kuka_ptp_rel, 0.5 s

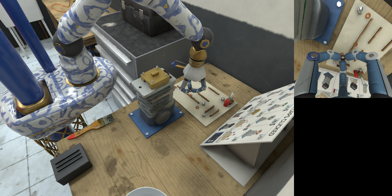R joints 57 43 19 92 -17 48 -28, 431 -349 99, 0 0 -100, 100 -6 0, 11, tips 0 -13 132, 12 7 133, -12 7 132. Torso joints 577. Base. Camera -11 -678 622, 36 58 -73, 82 -57 -4

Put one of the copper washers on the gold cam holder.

PTP_REL {A1 5.89, A2 -16.80, A3 3.00, A4 4.04, A5 6.22, A6 12.14, A7 2.54}
GRIP(0.0)
